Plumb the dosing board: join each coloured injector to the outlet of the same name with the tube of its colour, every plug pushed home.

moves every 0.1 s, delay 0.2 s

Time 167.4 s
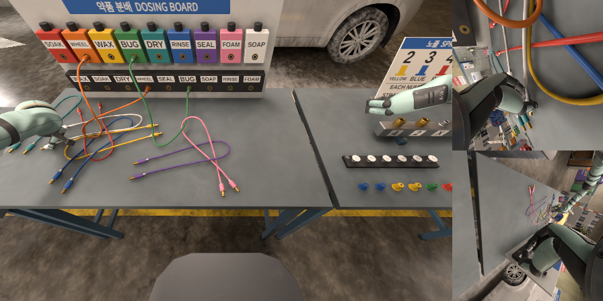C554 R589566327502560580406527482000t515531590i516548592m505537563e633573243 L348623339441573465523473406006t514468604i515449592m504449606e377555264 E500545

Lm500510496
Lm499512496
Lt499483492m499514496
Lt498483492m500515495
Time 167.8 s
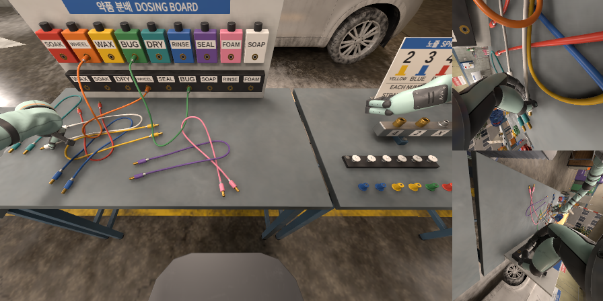C554 R589566327502560580406527482000t515531590i516548592m505537563e633573243 L348623339441573465523473406005t514466604i516449591m505449605e377555264 E500545

Lt497483492
hold
hold
hold
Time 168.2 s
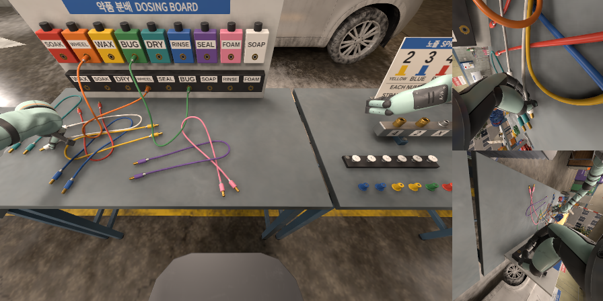C554 R589566327502560580406527482000t515531590i516548592m505537563e633573243 L348623339441573465523473406003t515466604i515448592m503452606e377555264 E500545

Lt502492496m500493502
hold
hold
Lt501493496
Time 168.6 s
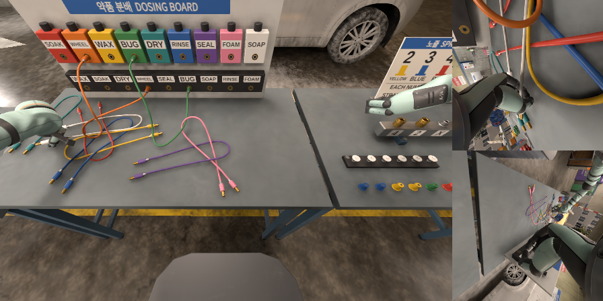C554 R589566327502560580406527482000t515531590i516548592m505537563e633573243 L348623339441573465523473406000t513457600i515449592m503458604e377555264 E500545

hold
hold
L499497495
L498495489
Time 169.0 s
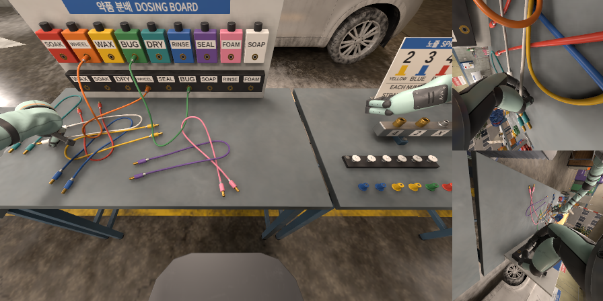C554 R589566327502560580406527482000t515531590i516548592m505537563e633573243 L348623339441573465523473406000t514456600i515448592m503452605e377555264 E500545

L497494484500495502500
L496494480499490505500
L494495477497487506500
L494498476497486506500
